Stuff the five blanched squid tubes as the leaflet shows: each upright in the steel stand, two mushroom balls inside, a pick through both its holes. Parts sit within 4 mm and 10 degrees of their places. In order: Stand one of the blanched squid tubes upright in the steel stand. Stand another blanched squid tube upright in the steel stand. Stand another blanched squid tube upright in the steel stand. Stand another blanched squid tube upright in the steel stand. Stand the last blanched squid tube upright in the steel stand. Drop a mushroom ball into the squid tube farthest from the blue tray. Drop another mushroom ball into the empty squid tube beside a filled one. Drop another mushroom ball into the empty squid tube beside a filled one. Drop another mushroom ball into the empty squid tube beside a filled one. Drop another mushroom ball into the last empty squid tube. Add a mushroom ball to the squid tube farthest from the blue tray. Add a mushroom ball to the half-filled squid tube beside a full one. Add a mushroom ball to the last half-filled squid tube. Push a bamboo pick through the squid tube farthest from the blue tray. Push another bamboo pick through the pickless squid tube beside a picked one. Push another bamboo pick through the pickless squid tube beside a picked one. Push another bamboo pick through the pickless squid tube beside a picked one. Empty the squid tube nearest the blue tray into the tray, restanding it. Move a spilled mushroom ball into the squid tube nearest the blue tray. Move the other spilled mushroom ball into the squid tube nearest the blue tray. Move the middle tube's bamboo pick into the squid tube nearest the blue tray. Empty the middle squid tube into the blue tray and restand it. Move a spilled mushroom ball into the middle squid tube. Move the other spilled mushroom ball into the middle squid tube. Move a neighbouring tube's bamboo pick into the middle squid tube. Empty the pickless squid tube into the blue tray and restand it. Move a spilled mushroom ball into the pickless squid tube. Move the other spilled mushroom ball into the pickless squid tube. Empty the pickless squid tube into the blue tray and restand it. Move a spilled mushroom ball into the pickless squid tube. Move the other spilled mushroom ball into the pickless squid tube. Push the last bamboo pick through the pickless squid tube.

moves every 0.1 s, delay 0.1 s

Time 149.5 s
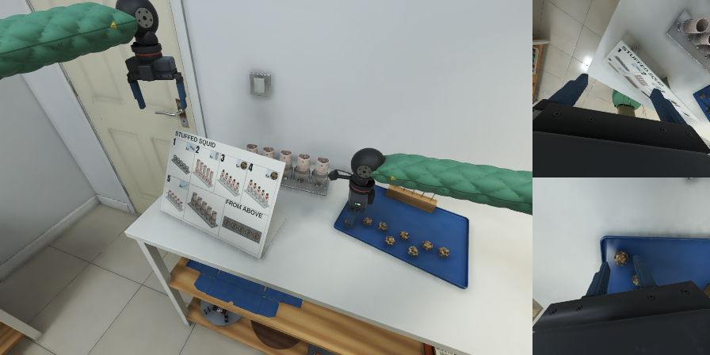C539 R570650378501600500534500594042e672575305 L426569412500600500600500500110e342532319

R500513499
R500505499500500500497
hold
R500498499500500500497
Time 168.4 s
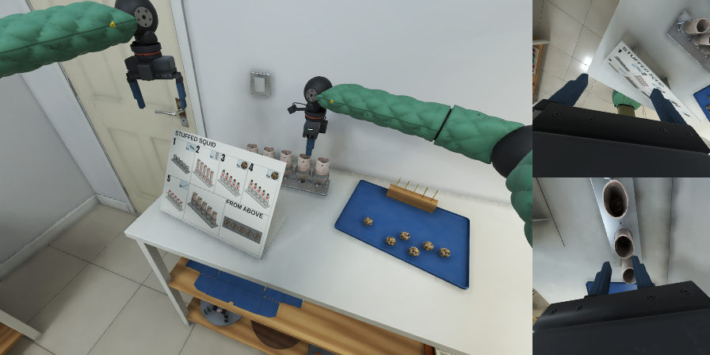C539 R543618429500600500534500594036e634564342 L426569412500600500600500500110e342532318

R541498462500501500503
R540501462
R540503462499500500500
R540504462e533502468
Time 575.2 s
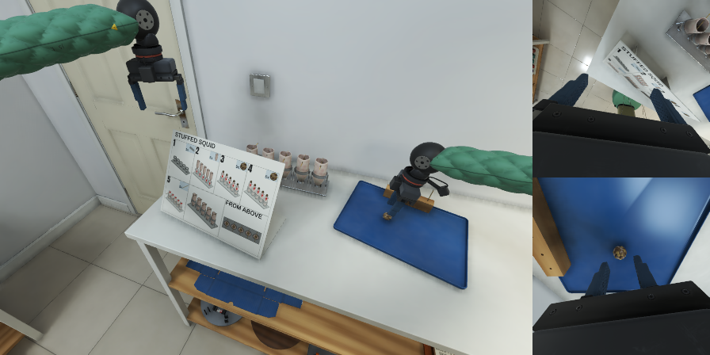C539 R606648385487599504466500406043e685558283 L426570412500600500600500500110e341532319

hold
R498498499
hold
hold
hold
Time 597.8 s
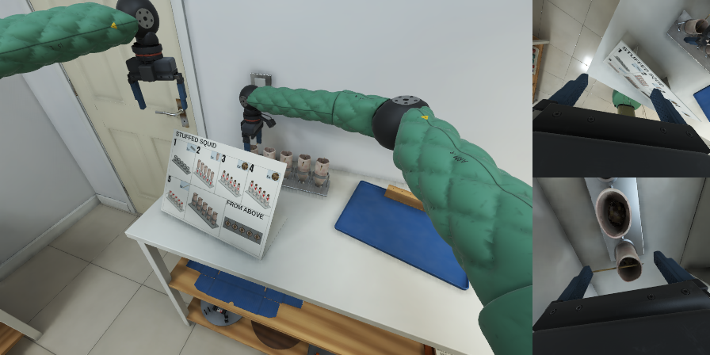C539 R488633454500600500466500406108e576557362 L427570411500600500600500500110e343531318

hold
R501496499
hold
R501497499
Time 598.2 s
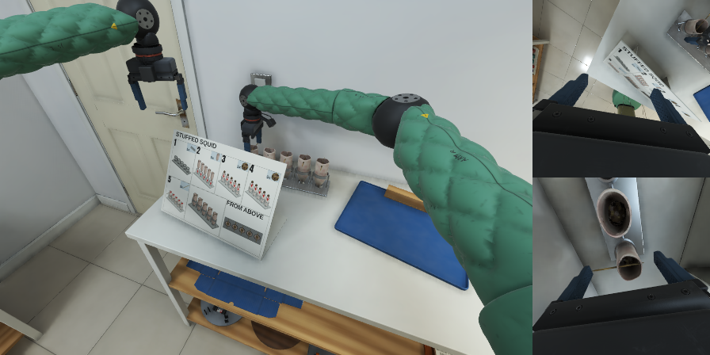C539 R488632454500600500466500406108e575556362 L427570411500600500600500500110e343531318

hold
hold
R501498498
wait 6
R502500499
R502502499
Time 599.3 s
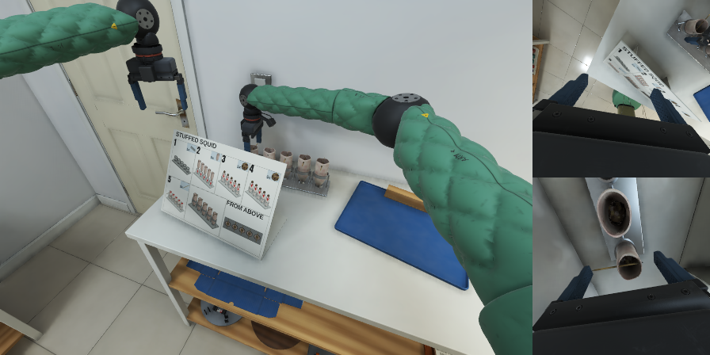C539 R488632454500600500466500406108e575556362 L427570411500600500600500500110e343531318

hold
R500500498
R500499497
R500498496
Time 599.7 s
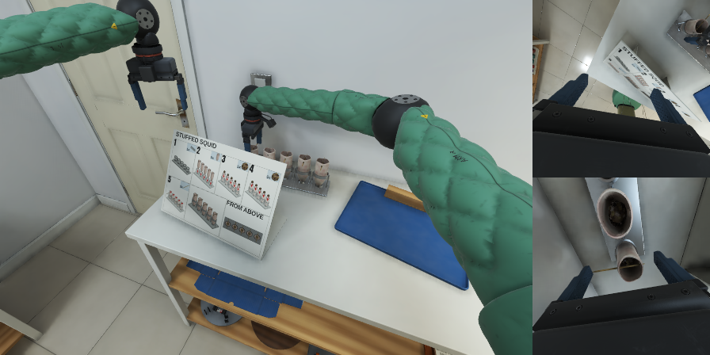C539 R488633455500600500466500406108e575557362 L427570411500600500600500500110e343531318

R500497496
R500497495
R500497494
R500497494
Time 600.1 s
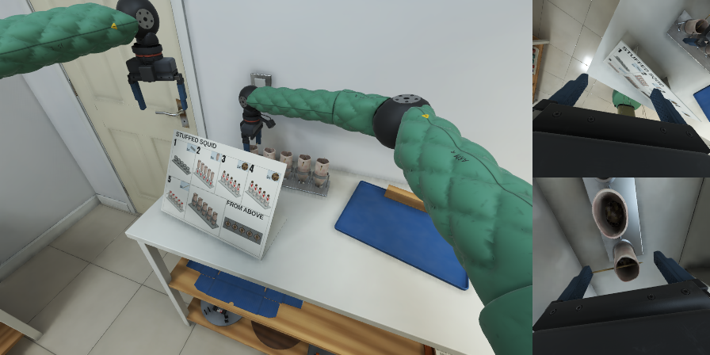C539 R487633453500600500466500406108e576557362 L427570411500600500600500500110e343531318

R499497494
R499498494
R499498494
R500498494
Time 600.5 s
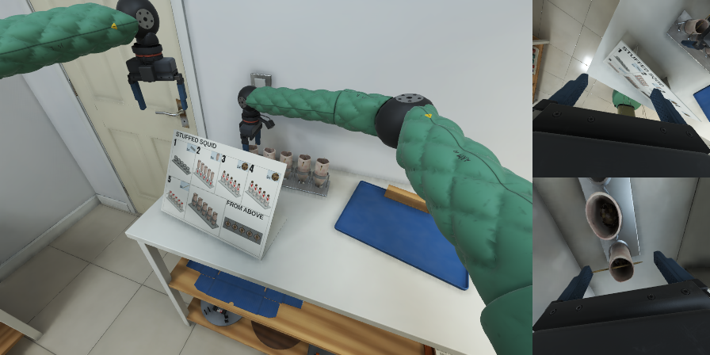C539 R487633452500600500466500406108e577556362 L427570411500600500600500500110e343531318

R500498494
R500498496
R500498497
hold
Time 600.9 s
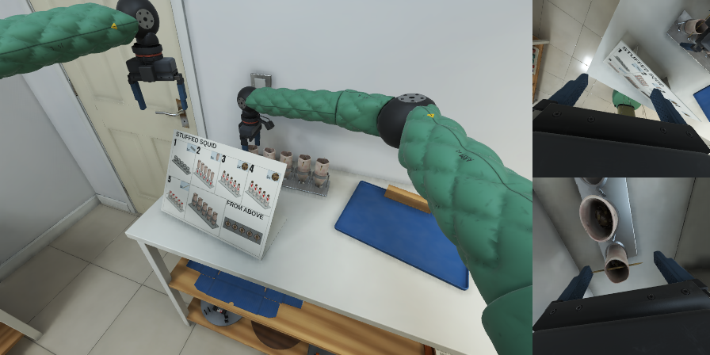C539 R486633450500600500466500406108e578556362 L427570411500600500600500500110e343531318

hold
hold
hold
hold
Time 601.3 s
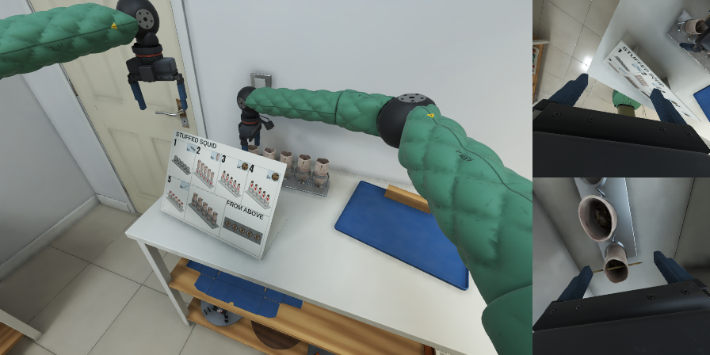C539 R486633449500600500466500406108e578556362 L427570412500600500600500500110e343531318

hold
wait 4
R501498500
R502496501501500500500
R502493502502500499500
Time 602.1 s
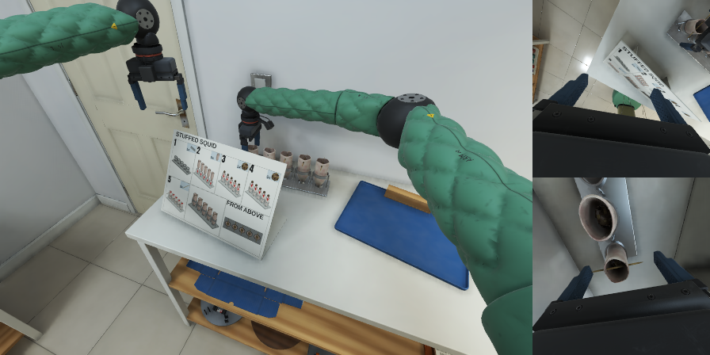C539 R486632450500600500466500406108e578556362 L427570411500600500600500500110e343531318

R502491502502500498500
R501492501502500498497
R501494501502500499496
R501496501501500500497
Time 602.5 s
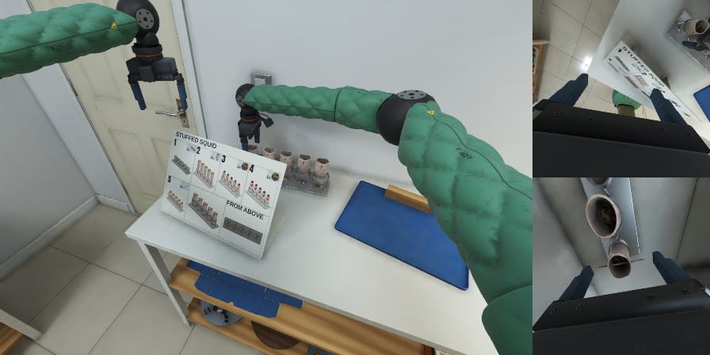C539 R486630451503600503466504406104e577554362 L427570411500600500600500500110e343531318

R501499500
R501500500500500500497
hold
R501498499500500500497
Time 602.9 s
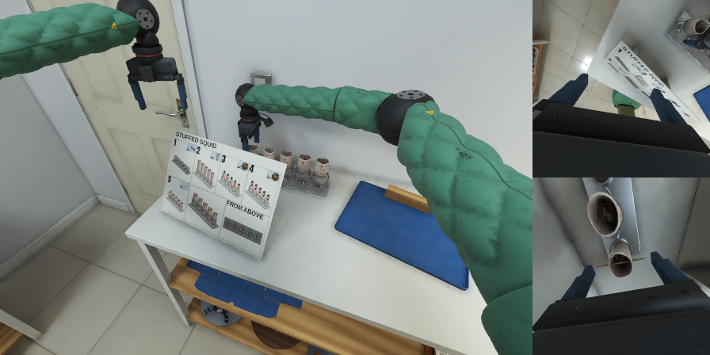C539 R486630452503600503466504406099e577554362 L427570412500600500600500500110e343531318

hold
R501498498500500500497
hold
R502498499500500500497
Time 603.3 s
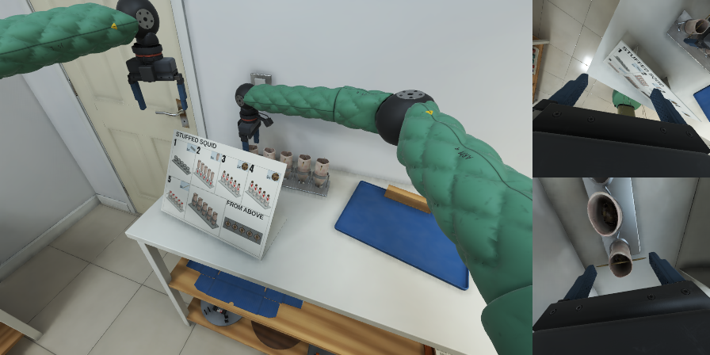C539 R486630451503600503466504406093e577554362 L427570411500600500600500500110e343531318

hold
R501498499501500500497
hold
R501498498500500500497
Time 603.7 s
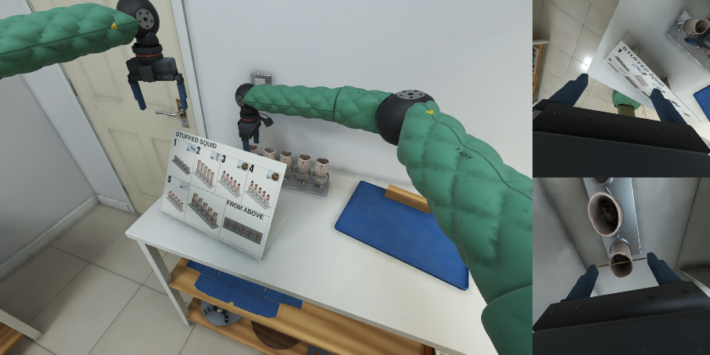C539 R486630452503600504466505406087e577554362 L427570411500600500600500500110e343531318

hold
R501498499500500500497
hold
R501498499500500500497
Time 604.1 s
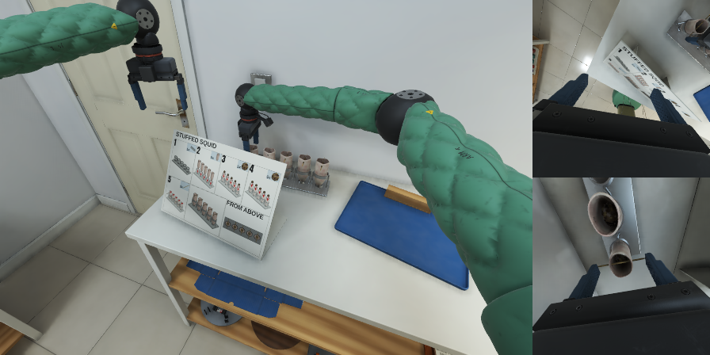C539 R486630452503600504466504406081e577554362 L427570411500600500600500500110e343531318

hold
R501499498500500500497
hold
R501498499500500500497
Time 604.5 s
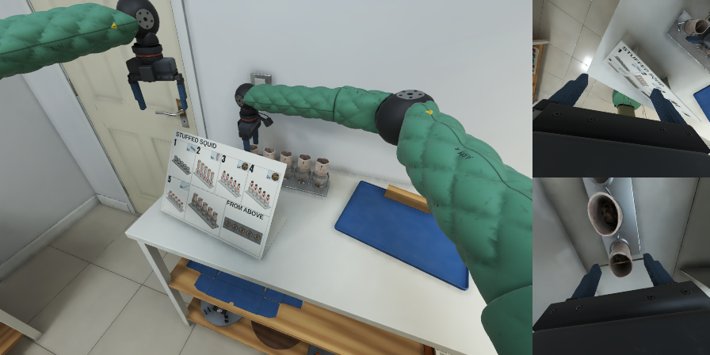C539 R486630451503600503466504406075e577554362 L427570411500600500600500500110e343531318

hold
R501498499500500500497
hold
R501498498501500500497
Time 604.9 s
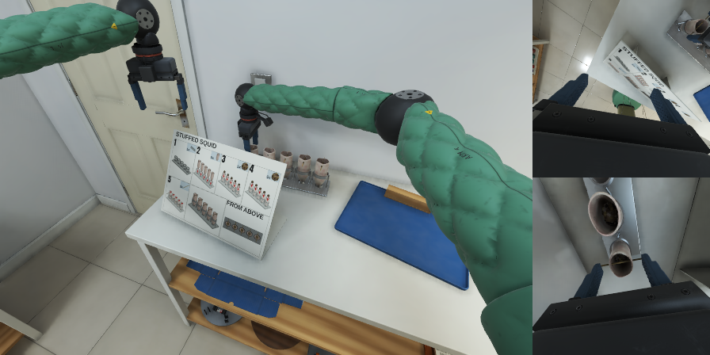C539 R486630452503600503466504406069e576554362 L427570411500600500600500500110e343531318

Re489504501
R502498499500500501497
hold
R501499498500500500497
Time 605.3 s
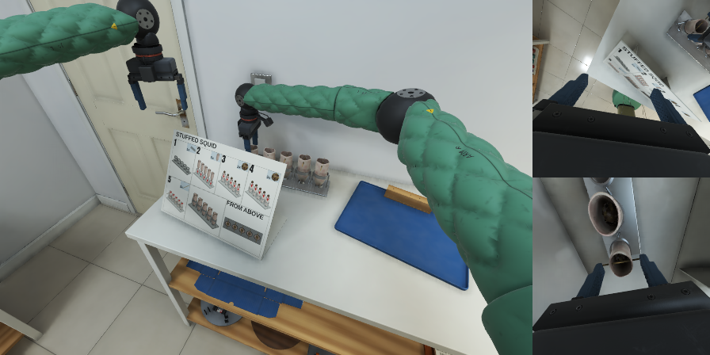C539 R486630452503600504466504406063e577554362 L427570411500600500600500500110e343531318

hold
R501499499500500500497
hold
R501498498500500500497
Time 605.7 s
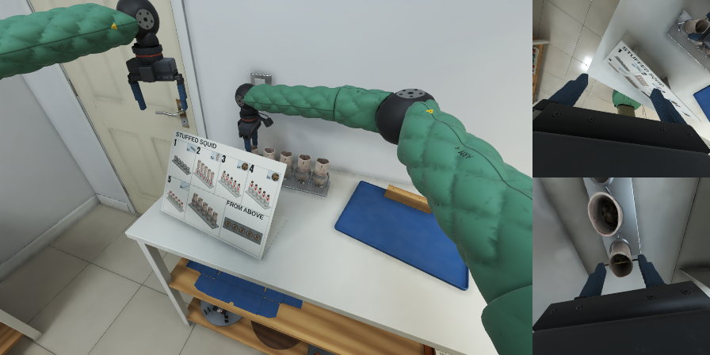C539 R486630452503600504466504406057e577554362 L427570411500600500600500500110e343531318

hold
R501498499500500500497
hold
hold
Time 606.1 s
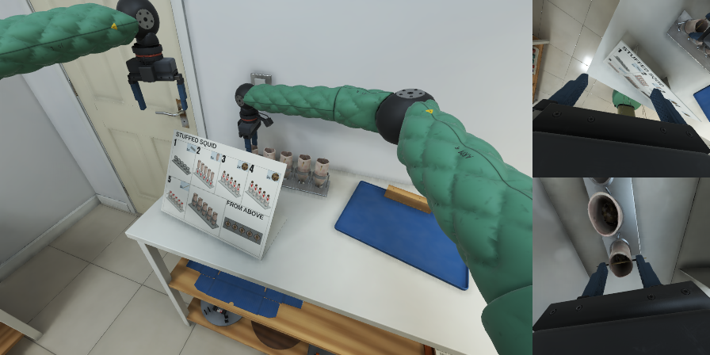C539 R486630452503600504467504406051e577554362 L427570411500600500600500500110e343531318

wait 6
R502498498500500500497
R502498498500500500496
R501498499
hold
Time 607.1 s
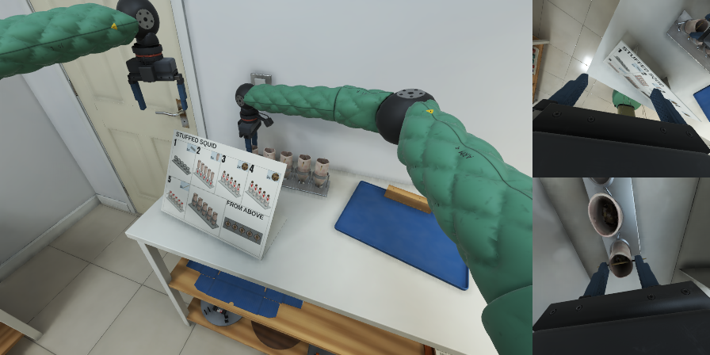C539 R487630451503600503467504406047e577554362 L427570411500600500600500500110e343531318

R501498499500500500497
R501498498
R501498498500500500497
hold
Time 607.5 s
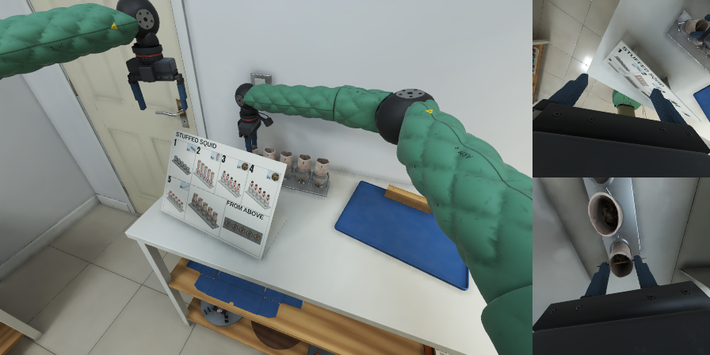C539 R486630452503600503467504406044e577554362 L427570411500600500600500500110e343531318

R501498499501500500497
hold
R501498499500500500497
hold
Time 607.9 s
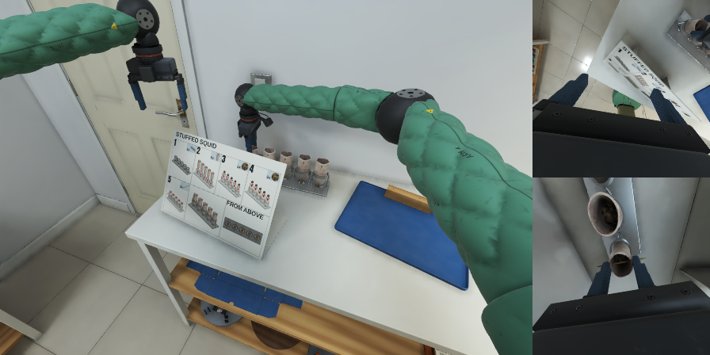C539 R486630451503600504467505406038e577554362 L427570411500600500600500500110e343531318

hold
hold
hold
hold
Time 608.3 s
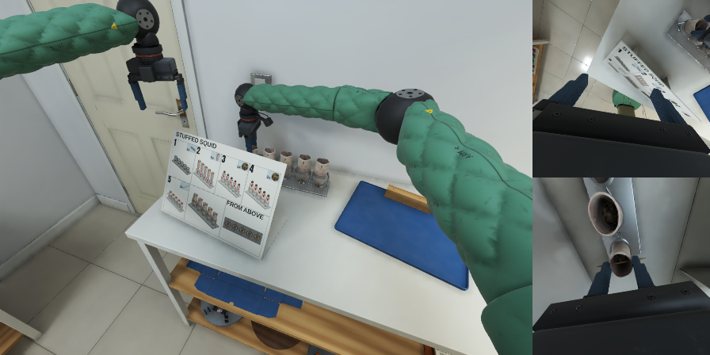C539 R486630452503600504467504406038e576554362 L427570411500600500600500500110e343531318

hold
hold
hold
hold
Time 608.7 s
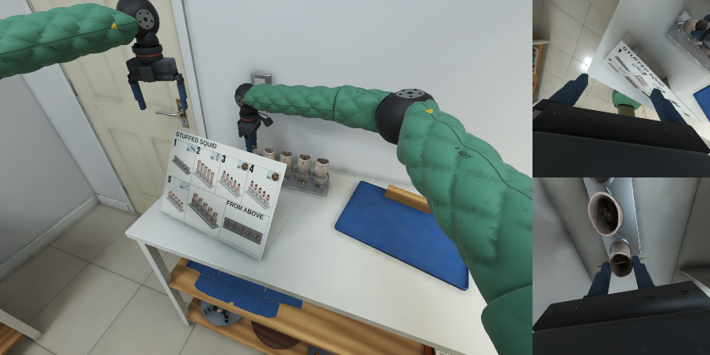C539 R486630452503600504467504406038e576554362 L427570411500600500600500500110e343531318

hold
hold
hold
hold
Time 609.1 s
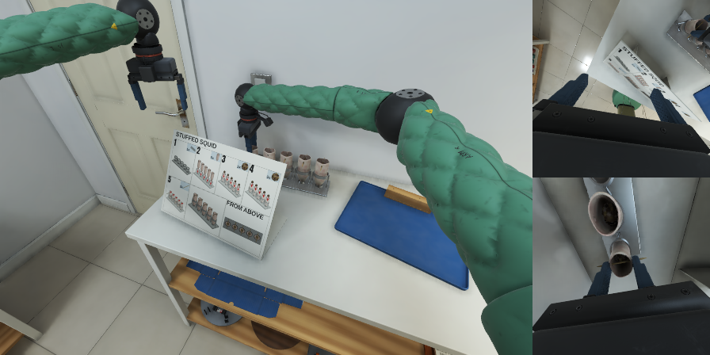C539 R486630452503600504467504406038e576554362 L427570411500600500600500500110e343531318

hold
hold
R502497499500501501500
R502497499499501501500
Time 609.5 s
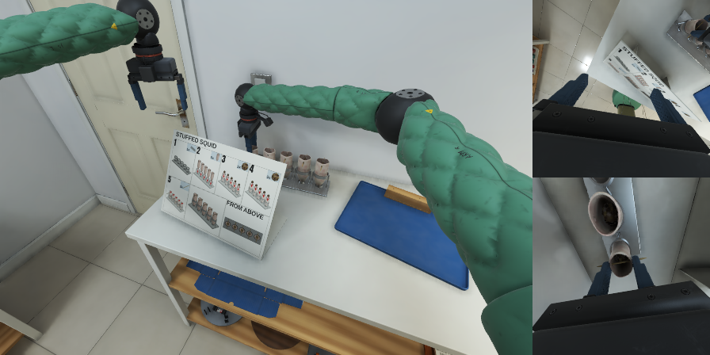C539 R486630452503600504466504406038e576554362 L427570411500600500600500500110e343531318

R502497499498500501500
R501498499498499502500
R502498500498500502500
R502498500499500502500
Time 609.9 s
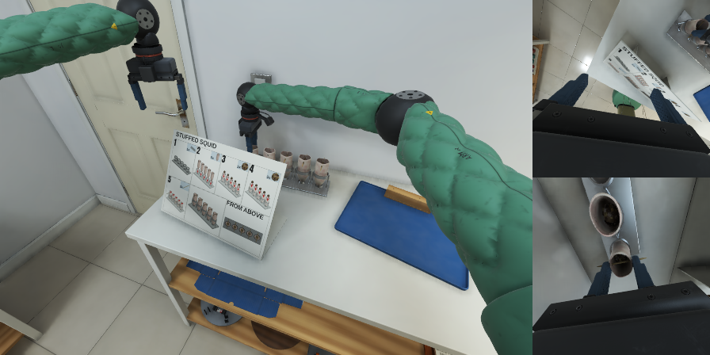C539 R487630452501600501466501406038e577555362 L427570411500600500600500500110e343531318

R502498499499500501500
R502499499499500501500
hold
hold
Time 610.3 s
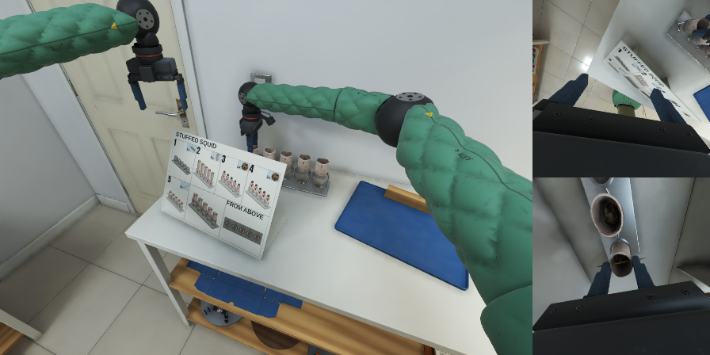C539 R487630452499600499466499406038e577556362 L427570411500600500600500500110e343531318

hold
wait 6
R501499499500500500514
hold
hold
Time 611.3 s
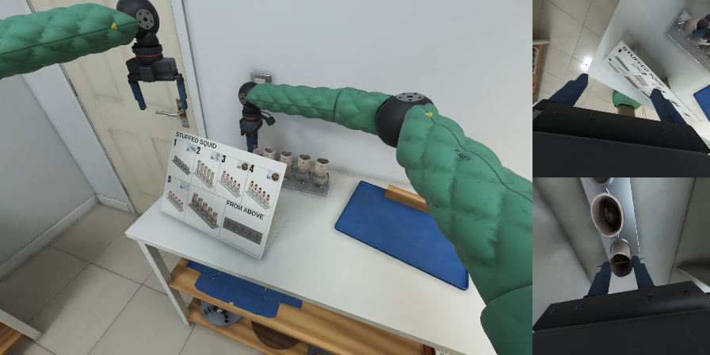C539 R487630452499600499466499406038e577556362 L427570411500600500600500500110e343531318

R501498498
R501495498
R501490498
R501484499
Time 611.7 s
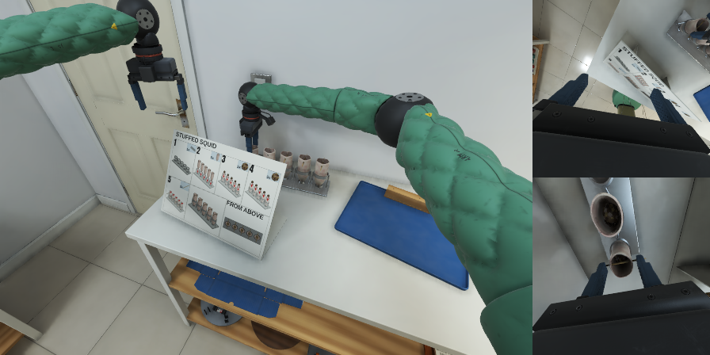C539 R487630452499600499466499406052e577556362 L427570411500600500600500500110e343531318

R501480499e487495501 Le505503506
R503482498501498499500
R506489496502495497500
R508497494502491495500
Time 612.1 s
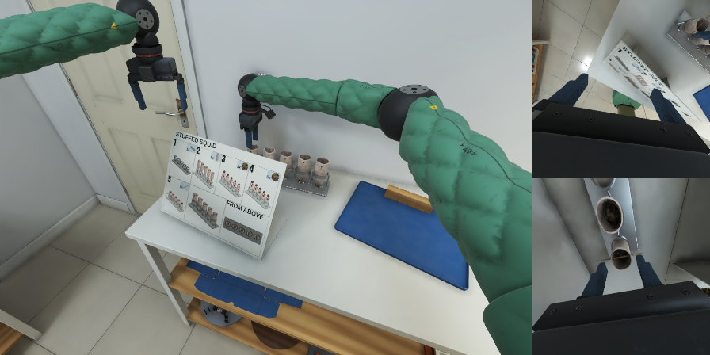C539 R487624452500600499466499406052e577551362 L427570411500600500600500500110e342531317

R508499495503486494500
R508499496504484492500
R508499496504483492500
R508498496504483492500e489498502
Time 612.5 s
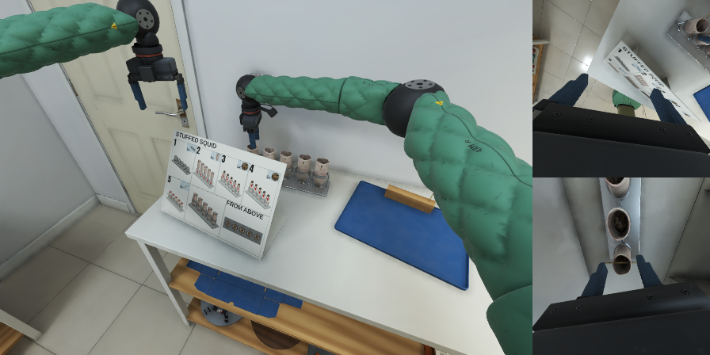C539 R490623451509600505485506401052e579549362 L427570412500600500600500500110e343531318

R508499496504483491500e491496500
R508498497504484491500e490498501
R507498497504484491500e492498500
R507499496504483492503e493498501
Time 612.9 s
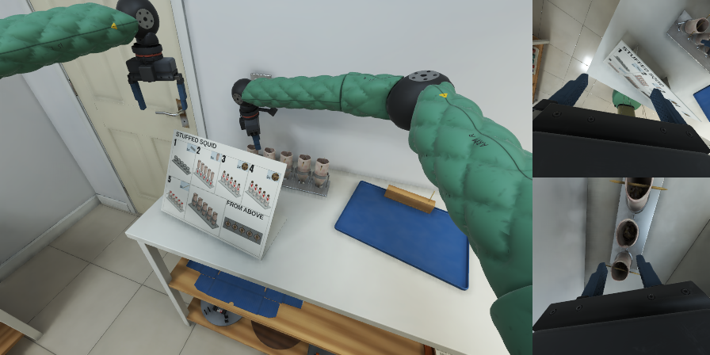C539 R493623450519597514511512401052e580544362 L427570411500600500600500500110e343531318

R507499496504483492500
R508498497504484492500
R507498497504484492500
R507498497505483491500
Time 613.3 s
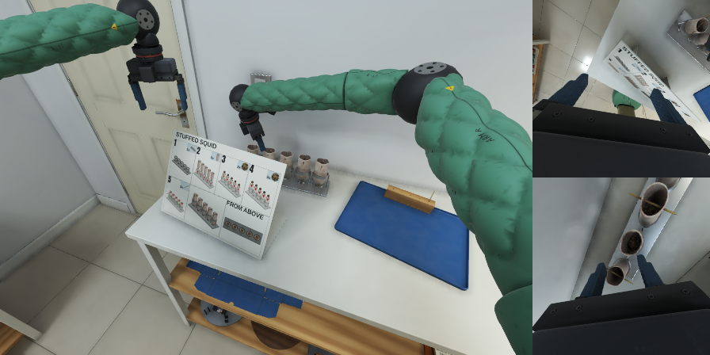C539 R495623449525594523533515407055e582541361 L427571412500600500600500500110e343531318

R506498497505483491500
R506498497504483492500e496495500
R506498497504483492500e497496500
R507498497504484492500
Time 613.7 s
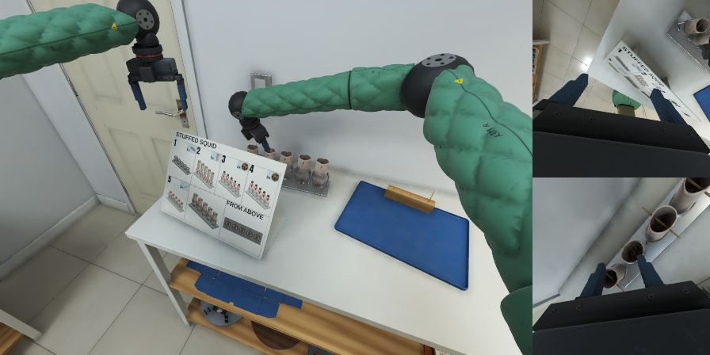C539 R498623448529589536556515419055e584536360 L427570412500600500600500500110e343531318

R506498496504484492500
R506498496504483492500
R506498497504483491500
R506498497504484491500
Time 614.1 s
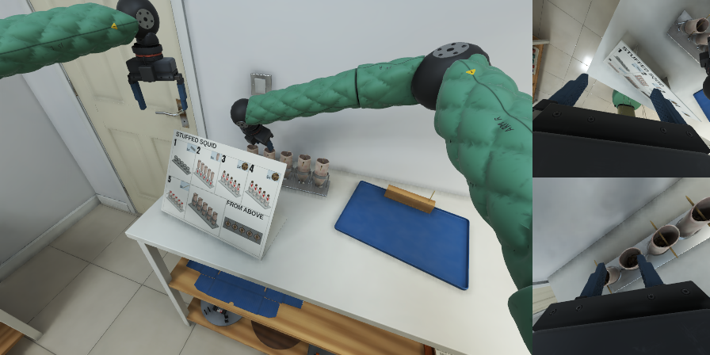C539 R500623447529582550578510439055e588532359 L427570412500600500600500500110e343531318

R505498497504484492500e501497499
R505499496504485493500e501496499
R506498495503488494500
R506498495502492496500
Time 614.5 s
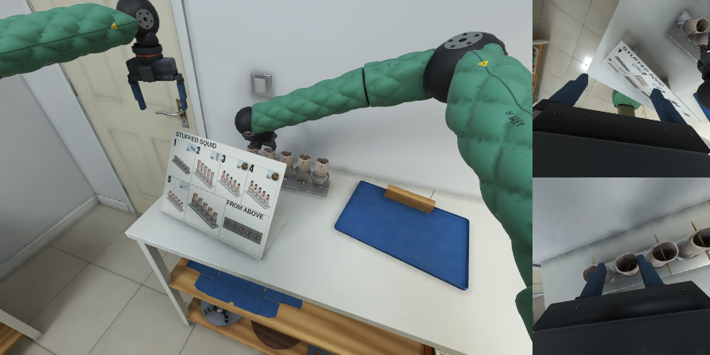C539 R502623446525575561591503459055e590528357 L427570412500600500600500500110e342531318

R504499497501496498500
hold
hold
hold
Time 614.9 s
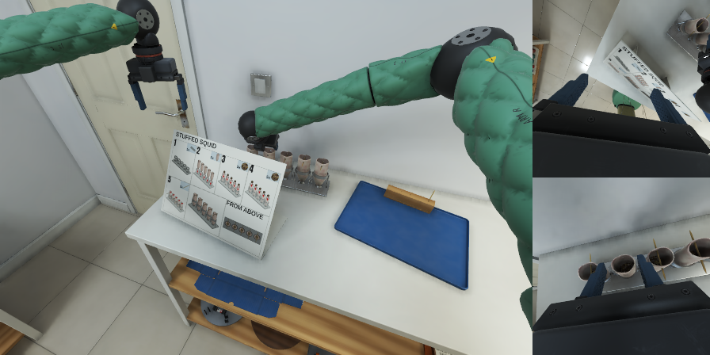C539 R503623446524573564594500466055e592526357 L427570412500600500600500500110e342531318

hold
hold
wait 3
R502506499
R503513500
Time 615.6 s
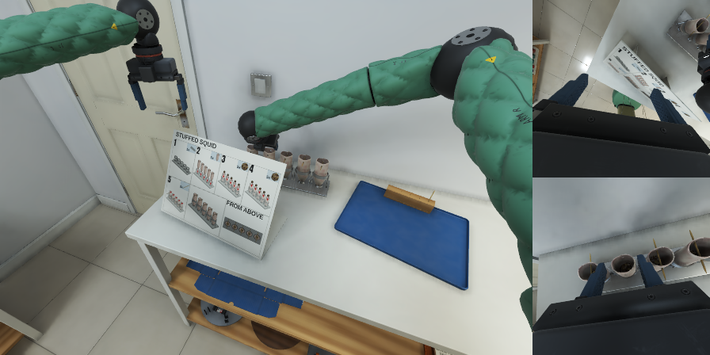C539 R503623446524573564594500466055e592526357 L427570412500600500600500500110e342531318

R503515500
R502513501
R502512501
R502511500
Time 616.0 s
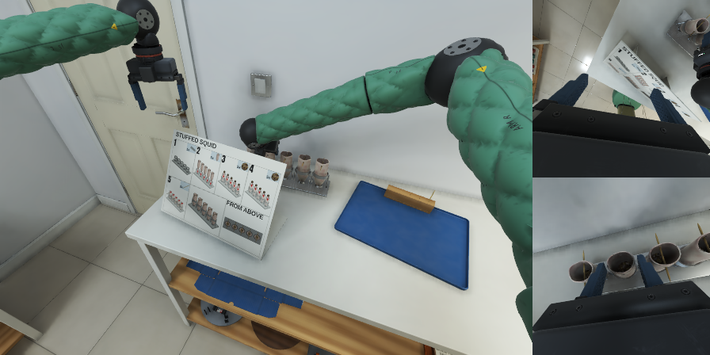C539 R504630446524573564594500466055e592530358 L427570412500600500600500500110e342531318

R502511500
R501509500
R501506499
R501502499
